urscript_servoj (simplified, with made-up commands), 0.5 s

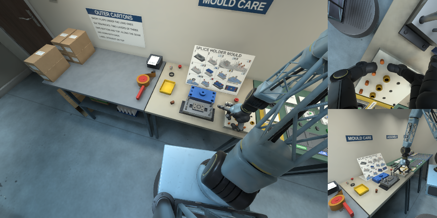R joints 30 23 4 142 -1 14 -46, 425 -174 27, 3 1 -100, 94 34 4, 23, tips 0 -25 158, 30 124 157, 0 22 160, -30 124 157. Torso joints 504. Base. Camera 7 213 788, 51 7 -86, 14 -99 0
servoj([0.5322, 0.3984, 0.0754, 2.4737, -0.0104, 0.2474, -0.8028])
rq_move(216)
set_thumb([0.000, -0.025, 0.158])
set_index([0.030, 0.124, 0.157])
set_middle([0.000, 0.022, 0.160])
set_ring([-0.030, 0.124, 0.157])
set_torso([0.504])
set_base([0.000, 0.000, 0.0000])

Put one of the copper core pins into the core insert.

servoj([0.5222, 0.4436, 0.0683, 2.4739, -0.0194, 0.2008, -0.8004])
rq_move(230)
set_thumb([0.000, -0.019, 0.158])
set_index([0.030, 0.125, 0.157])
set_middle([0.000, 0.017, 0.160])
set_base([0.000, 0.000, 0.0002])
